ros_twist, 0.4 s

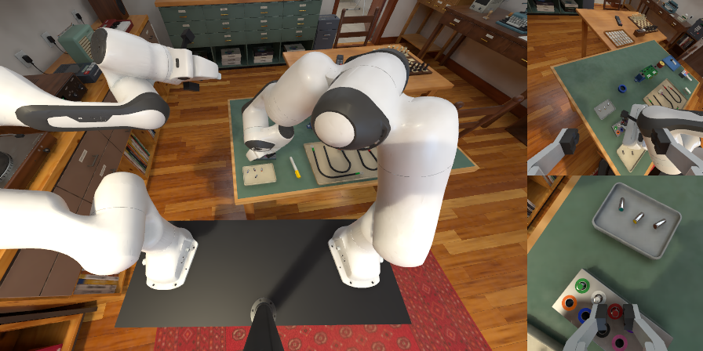R 489 2 31, 40 31 -86, 62 -79 0, 17. L 510 184 383, 61 -58 -55, -49 -81 32, 80. Camera -94 -1 701, 54 -1 -84, -1 -100 0

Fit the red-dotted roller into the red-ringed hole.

right_twist: {linear: {x: -0.001, y: 0.000, z: 0.036}, angular: {x: 0.00, y: 0.00, z: 0.00}}
right_gripper: {position: 0.057}
left_twist: {linear: {x: 0.000, y: 0.000, z: 0.000}, angular: {x: 0.00, y: 0.00, z: 0.00}}
left_gripper: {position: 0.080}
